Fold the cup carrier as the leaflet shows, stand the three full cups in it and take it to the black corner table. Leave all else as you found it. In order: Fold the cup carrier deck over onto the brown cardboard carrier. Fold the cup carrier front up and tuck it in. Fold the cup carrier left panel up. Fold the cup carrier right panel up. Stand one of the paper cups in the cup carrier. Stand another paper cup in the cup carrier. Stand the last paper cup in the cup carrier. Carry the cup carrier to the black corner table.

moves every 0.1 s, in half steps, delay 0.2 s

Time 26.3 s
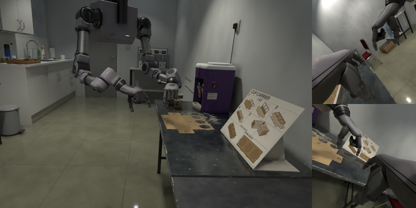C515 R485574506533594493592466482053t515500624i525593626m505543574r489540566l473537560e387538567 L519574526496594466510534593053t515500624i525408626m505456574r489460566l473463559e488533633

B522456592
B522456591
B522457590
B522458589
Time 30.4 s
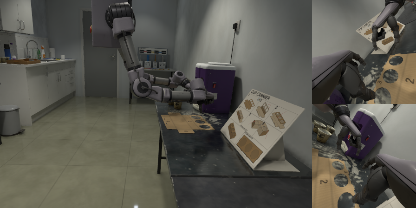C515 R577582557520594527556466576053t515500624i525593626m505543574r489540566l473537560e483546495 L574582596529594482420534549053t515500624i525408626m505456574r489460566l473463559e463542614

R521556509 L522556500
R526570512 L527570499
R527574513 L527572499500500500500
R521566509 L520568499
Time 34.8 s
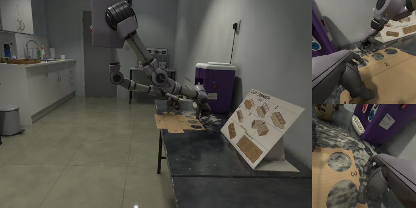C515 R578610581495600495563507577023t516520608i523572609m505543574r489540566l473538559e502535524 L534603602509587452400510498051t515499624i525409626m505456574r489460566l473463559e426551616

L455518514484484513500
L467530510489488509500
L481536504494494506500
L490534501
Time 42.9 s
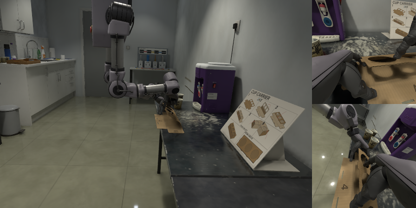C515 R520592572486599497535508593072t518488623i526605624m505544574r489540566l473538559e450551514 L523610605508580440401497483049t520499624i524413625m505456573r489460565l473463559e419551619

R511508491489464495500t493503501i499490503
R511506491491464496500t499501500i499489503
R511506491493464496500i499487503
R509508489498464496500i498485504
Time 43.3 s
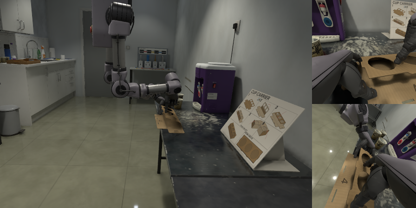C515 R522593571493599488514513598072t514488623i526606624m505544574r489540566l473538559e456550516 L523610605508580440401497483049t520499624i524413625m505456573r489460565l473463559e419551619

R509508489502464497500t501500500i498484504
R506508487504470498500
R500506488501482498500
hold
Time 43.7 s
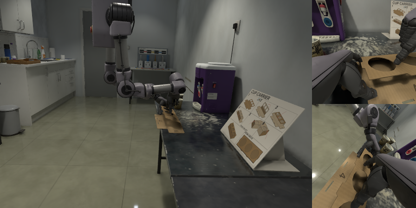C515 R525594571498599487494513599073t515488623i526608623m505544574r489540566l473538559e461550516 L523610605508579440401497483049t520499624i524413626m505456573r489460565l473463559e419551619

hold
hold
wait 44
R492512480511498505500
R493518474524500507500
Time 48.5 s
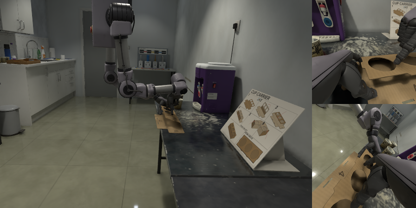C515 R526594571500599489488511599073t515488623i526608623m505544574r489540566l473538559e462550516 L523610605508579440401497483049t520499624i524413626m505456573r489460565l473463559e419551619

R494522470531498508500
R494520472532496509500i498481505
R498520477533490508500
R504520491536488507500
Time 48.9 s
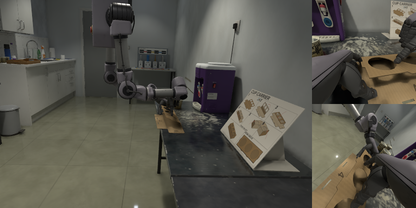C515 R526596570497600503490496599071t515488623i526605624m505544574r489540566l473538559e463551508 L523610605508579440401498483049t521499624i524413626m505456573r489460565l473463559e419551619

R507520497536488507500
R507520497534488506500i500497500
R506520499534490506500i500499500
R504518501532492507500
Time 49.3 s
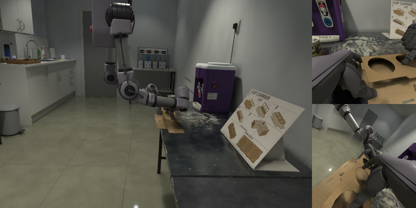C515 R526600568490595530483468593066t515488623i525593627m505544574r489540566l473538559e468550502 L523610605508579440401497483049t520499624i524412625m505456573r489460565l473463559e419551619

R496518502521494504500i500501500
R489518502
R483520503
R479524503
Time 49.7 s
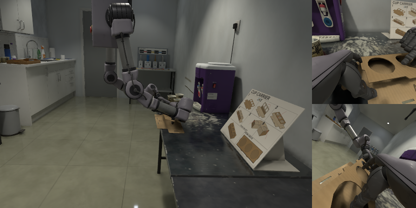C515 R527602569484587547480451585067t516487623i525593627m505544574r489540566l473538559e472549503 L523610605508580440401497483049t520499624i524413625m505456573r489460565l473463559e419551619

R479524503i500502500
hold
Rt502502501i500501500
Rt503502501
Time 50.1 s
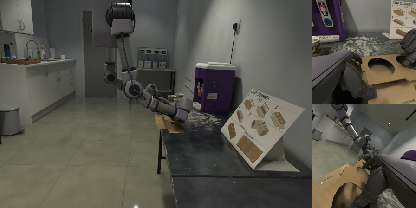C515 R526603569486588544479453586068t513487622i525595627m505544574r489540566l473538559e471550503 L523610605508579440401497483050t520500624i524413626m505456573r489460565l473463559e419551619

Ri500501499
Ri500502499
Rt504502501i500502499
hold
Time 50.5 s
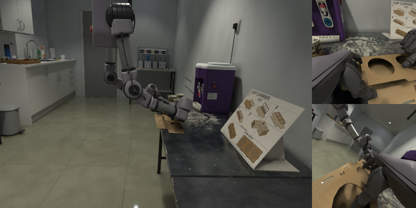C515 R526603569486589544479454586068t513487623i525597627m505544574r489540566l473538559e471550503 L523610605508580440401497483050t520500624i524414626m505456573r489460565l473463559e419551619

Rt505503501
Ri500499501
Rt506503501i500498501
Ri500497501
hold
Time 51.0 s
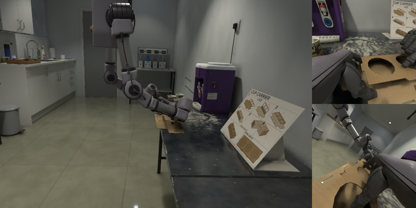C515 R526603569486589544479454586069t513488623i525599626m505544574r489540566l473538559e471550503 L523610605508580440401497483050t520500624i524414625m505456573r489460565l473463559e419551619

Rt506504501
R484522502
Rt507505501
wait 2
Rt507503500
hold
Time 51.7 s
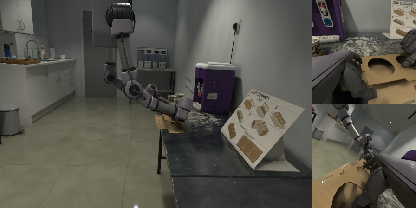C515 R526603569486589543478455586068t515488623i525598626m505544574r489540566l473538559e471550503 L523610605508580440401497483050t520500624i524414625m505456573r489460565l473463559e419551619

hold
Rt507504502
Rt506504502
hold
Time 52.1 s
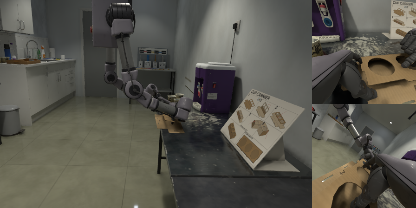C515 R526603569486589543478455586067t517489622i525598626m505544574r489540566l473538559e471550503 L523610605508580440401497483050t520500624i524414625m505456573r489460565l473463559e419551619

Rt503503501
Rt502502500
R484520502507502504500t501502500
hold
Rt501502500
Rt501502500
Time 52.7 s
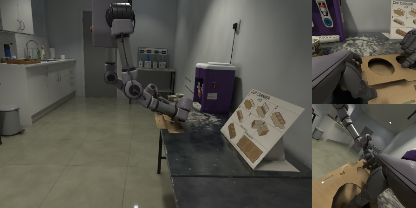C515 R526603569486589543479454587066t518490623i525598626m505544574r489540566l473538559e471550503 L523610605508580440401497483050t520500624i524414625m505456573r489460565l473463559e419551619

Rt500502500
hold
Rt500502500
R486520503t500502500
Rt499502500
Rt499502501i500498500
hold
Rt499502501
hold
Rt499502501i500498501
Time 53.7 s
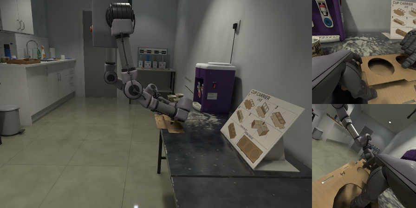C515 R526603569485589543480454587066t517490623i525598626m505544574r489540566l473538559e471550503 L523610605508580440401497483050t520500624i524414625m505456573r489460565l473463559e419551619

Rt498503501i500497501
Rt498502500i500496501
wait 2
Rt498503501
Rt498503501
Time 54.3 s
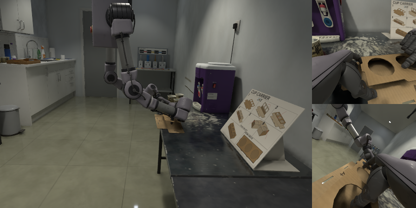C515 R526603569485589543480455587065t516490623i525597626m505544574r489540566l473538559e470550503 L523610605508580440401497483050t520500624i524414625m505456573r489460565l473463559e419551619

hold
Rt498503500
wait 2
Rt498503501
hold
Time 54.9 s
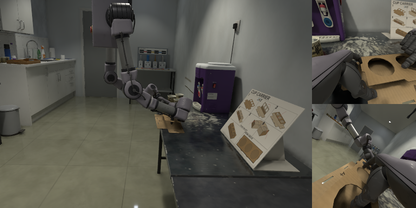C515 R526603569485589543480455587065t516490623i525597626m505544574r489540566l473538559e470550503 L523610605508580440401497483050t520500624i524414625m505456573r489460565l473463559e419551619

hold
hold
Rt497502500
hold
Ri500497501
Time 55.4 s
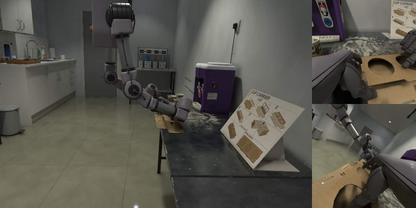C515 R525603569485589543480455587065t515490623i525597627m505544574r489540566l473538559e470550503 L523610605508580440401497483050t520500624i524413625m505456573r489460565l473463559e419551619

hold
Rt497502500
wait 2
Ri500498500
Ri500499500
hold
Ri500499500
Ri500499500
hold
Ri500499500
hold
Ri500498500
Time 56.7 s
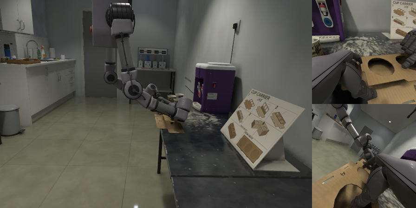C515 R525603569485589543480455587065t515490623i525598626m505544574r489540566l473538559e470550503 L523610605508580440401497483050t520500624i524413625m505456573r489460565l473463559e419551619

hold
Ri500497501
Rt498502500i500496501
hold
Ri500495501
hold
hold
Ri500495501
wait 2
Ri500495501
hold
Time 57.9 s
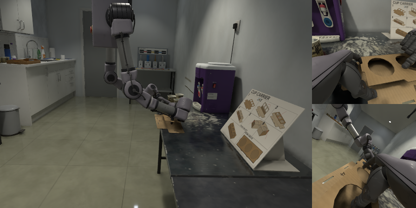C515 R525603569485589543480455587065t515490623i525596627m505544574r489540566l473538559e470550503 L523610605508580440401497483050t520500624i524413625m505456573r489460565l473463559e419551619

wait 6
R487520506508494503500
R485520505508490503500 Lt495500501i501494501
R484520506508486503500 Lt495506501i501488501m500500501r500500501
R484520506509486504500 Lt495510499i501486500
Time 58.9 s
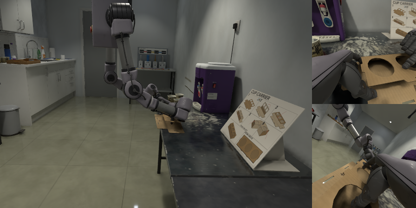C515 R525603569484589542477455586064t516490623i525595627m505544574r489540566l473538559e471550503 L523610605508580440401497483050t520500624i524414626m505456573r489460565l473463559e419551619

R483520508509486504500 Lt495512498i502481498r500500501l500500501
R484520506508486503500i500498500 L487530494t495511496i502478495
R484520506i500499500 L488522500t494510497i502477494
R486520507508496503500 L484510506t493508497i502481493
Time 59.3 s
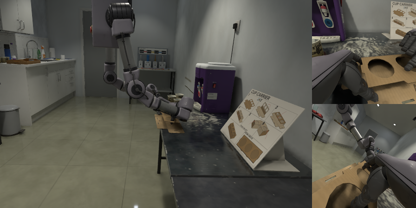C515 R524603569480589541471455584064t516490622i525594627m505544574r489540566l473538559e474549504 L522610605509580440402498483061t520508624i525407627m505456574r489460566l473463559e418551619

R486520507506498502500i500500501 L482496517t492506497i502483493
R486520510 L477478531503502502500t491505497i501489495
R486520510503498502500t497501500i500499500 L470446545503516499500i501494497
Ri500500499 L467428546501530498500t500499501i500499500
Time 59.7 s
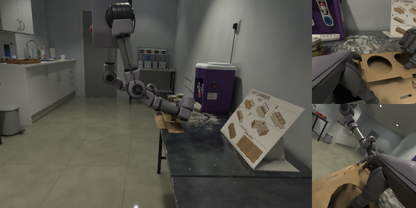C515 R524604569480590539468456584063t515492623i525595627m505544574r489540566l473538559e475549505 L520610606507580441402495483076t515514622i526390622m505456574r489460566l473463560e417551620

R491520511504500501500i500503499 L467444528507532493500t503496502i499505502
R489520509506500502500t499501500i501506498 L469478503512526486500t504496502i499507504
Ri501509497 L470500487513524480500i499507503
Ri501511497 L470500487514526478500
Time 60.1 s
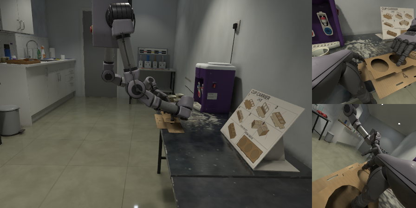C515 R523604570481591537467459585062t514491623i525593628m505544574r489540566l473538559e474549505 L513599613500583445400501502074t514513622i526391623m505456574r489460566l473463560e411549629

Ri501511496 L469500489515526477500
Rt500501500i501510496 L468500486515526477500
Rt500501501i501508497 L468502486515524477500
Rt501501501i501507497 L468500486517526478500
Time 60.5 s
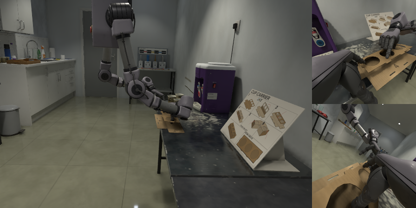C515 R523604570481591537467459585067t514491622i526602626m505544574r489540566l473538559e474549505 L508599610505588453403516521070t515512623i525399626m505456574r489460566l473463560e406548627

Ri501507497 L468500486517526478500
L468500486515526477500
R489520505 L467502488515526477500
Rt501501500 L469502489514524478500
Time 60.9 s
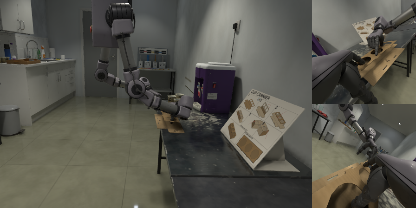C515 R523604570482591537467459585068t515491623i526605624m505544574r489540566l473538559e474549505 L503599607511592462411526538069t515512623i525400626m505456574r489460566l473463560e401547625

L468502486515526477500
Ri500503499 L468504484515524477500
Rt501501501 L467510481515524477500
L469516477514524476500
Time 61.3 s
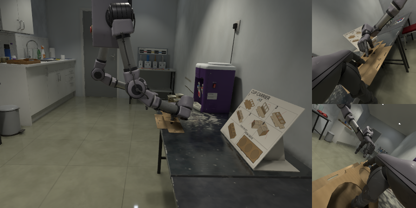C515 R524604570482591537467459585069t515492623i526607624m505544574r489540566l473538559e474549505 L497599604522593470427536558069t515512623i525400626m505456574r489460566l473463560e395546622

Rt501502501i500501500 L474526471512522474500
Ri500499501 L478538464509518475500
Rt501501500i500498501 L483556453503510478500
Ri500497501 L490570446497504479500
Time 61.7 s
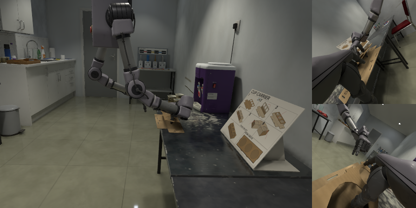C515 R524604570482591537467459585070t516491623i526609623m505544574r489540566l473538559e474549505 L493603599533591474442541570069t515512623i525400626m505456574r489460566l473463560e392545617

Ri500497501 L498572446495500482500
Ri500496501 L499564451495500485500
Ri500495502 L498546467497500491500
L496530481499500494500
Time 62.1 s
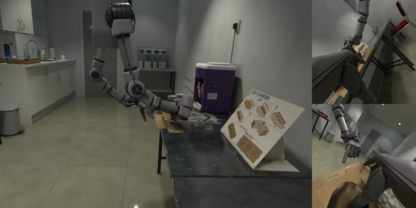C515 R524604570482591537467459585069t516492623i526608623m505544574r489540566l473538559e474549505 L493616587544585471450550571069t515512623i525400626m505456574r489460566l473463560e396546606

Ri500495502 L497514493
hold
Ri500495501 L495502504
Rt501502501
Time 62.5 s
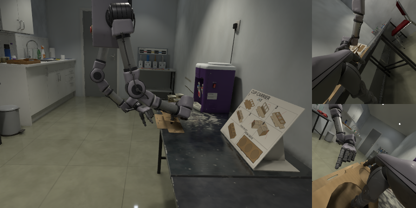C515 R524604570482591537467459585068t516491623i526605624m505544574r489540566l473538559e474549505 L493621583548583470452553570069t515512623i525400626m505456574r489460566l473463560e400547602

hold
L496500502
hold
Rt501501500 L495500504
Rt500501500i499496501 L492500504
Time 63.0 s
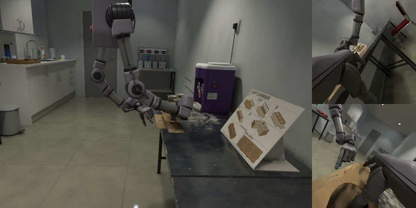C515 R524604570482591537467458585068t516491623i526604624m505544574r489540566l473538559e474549505 L493621583548583470452553570069t515512623i525400626m505456574r489460566l473463560e400547602

Ri499494502
Ri499493502
Ri499492502
Ri499491502
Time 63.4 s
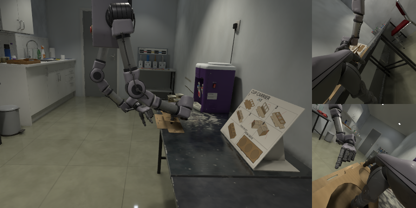C515 R524604570482591537467459585067t515491623i526603625m505544574r489540566l473538559e474549505 L492621584548583470452553570069t515512623i525399626m505456574r489460566l473463560e400547602

hold
Ri499492502
Ri499492502
hold
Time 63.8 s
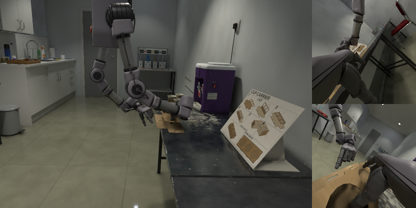C515 R524604570482591537467459585065t515491623i525599626m505544574r489540566l473538559e474549505 L492621584548583470452553570070t515512623i525399626m505456574r489460566l473463560e400547602

Ri499493501
hold
hold
hold
hold
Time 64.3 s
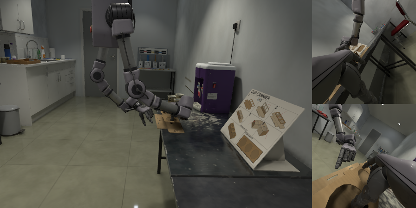C515 R524604570481591537467458585064t515491623i525596627m505544574r489540566l473538559e474549505 L492621584548583470452553570070t515512623i525399626m505456574r489460566l473463560e400547602

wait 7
Rt501501500
hold
L501502506
L512502510
R489522505 L519500510
L522498507
R488524504i499495501 L515496503
L512488503
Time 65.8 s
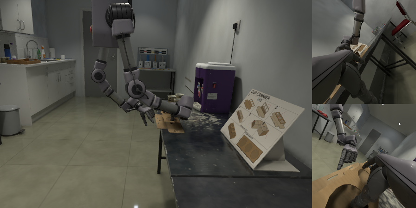C515 R524604570481591537467459585064t516491623i525596627m505544574r489540566l473538559e474549506 L496621585548583470452553570070t515512623i525399626m505456574r489460566l473463560e403548603

R487524506507500504500t499501500 L507480504
L503476502501500506500
L506472499505500511500i500495498
L511466498506502516500i501493498
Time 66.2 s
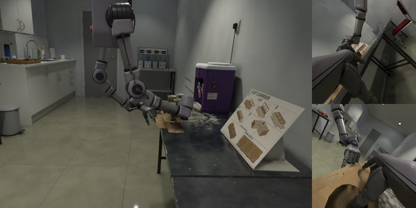C515 R524604570482591536467459585063t516492623i525595627m505544574r489540566l473538559e474549506 L498619585547583470452552570069t515512623i525400626m505456574r489460566l473463560e403548603

L515462495508502520500i501491497
R488522504 L518460495509500523500i501489496
L520460492510498525500i501489496
Ri500497501 L523462491508498527500
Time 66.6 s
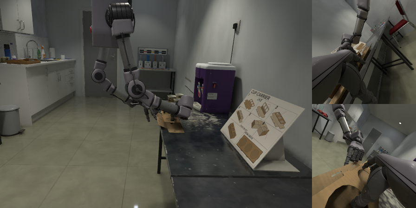C515 R524604570482591536467460585063t516491623i525595627m505544574r489540566l473538559e474549506 L500613584538588473449544574069t515512623i525400626m505456574r489460566l473463560e402548603

R489522505508502506500 L524466492508498524500i501490496
R489522505508506506500 L522472495506498520500i501492497
R492522504509508504500i500497500 L521478497503498517500
R492522504509508504500i500499500 L523482498502498511500
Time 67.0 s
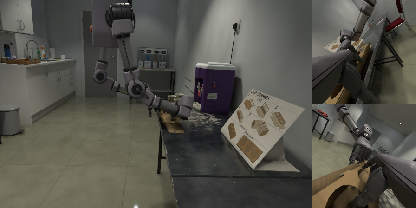C515 R524604570482591537468459585063t516491623i525595627m505544574r489540566l473538559e474549505 L504606583521596481441528576071t515513623i526396625m505456574r489460566l473463560e407549602

R492522504509510504500 L524484499501498506500i501490496
R492522504509510504500i500500499 L523488501
R492522504509510504500i500499500 L518494502i501490496
R492522504509510504500i500499500 L518496502
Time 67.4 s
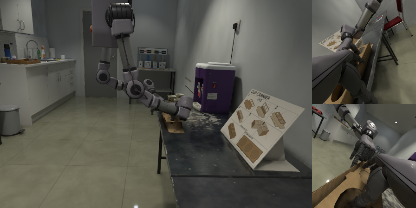C515 R525604570484591539474458587063t515492623i525596627m505544574r489540566l473538559e472549504 L507603582514597483440522576071t515512623i526396625m505456574r489460566l473463560e411550602

R494522506509510504500 L518496502500496500500i501489495
R494522506510510507500t504500500 L518496502
R492522504510508507500 L516496501i501487495
R491522503t506500501 Li501486494
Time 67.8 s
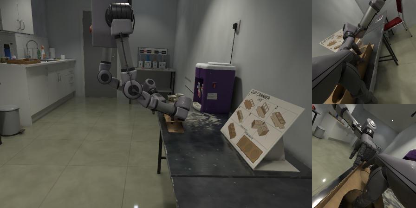C515 R525604570487590541479457588063t512492623i525596627m505544574r489540566l473538559e470550503 L509603583513597482440522577070t515512623i526398626m505456574r489460566l473463560e413550602

Rt508500501
Li502484493
Rt509500501i500505500 Li502484493
Rt510500500i501508498
